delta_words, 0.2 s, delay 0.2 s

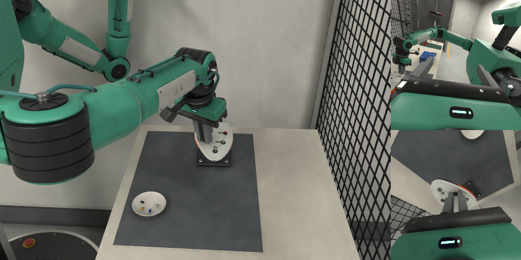R 15 541 763, 11 98 19, -83 -2 55, 11. L -258 230 1038, -17 7 -98, -98 -10 17, 110. Camera 713, -1 56 83, 100 1 0

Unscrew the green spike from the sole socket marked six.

R right 0 tipaway 5 cw 51 tipleft 10 L right 1 tipaway 0
